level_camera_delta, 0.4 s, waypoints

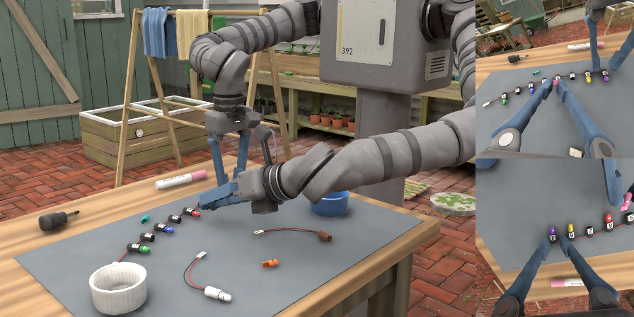R -24 379 1006, 0 100 0, -76 0 -65, 22. L -62 364 870, -73 40 55, 68 36 64, 8. Camera 413, -1 31 95, 100 2 0

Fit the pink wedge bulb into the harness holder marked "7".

R504520502501504501500 L501499500500500500492
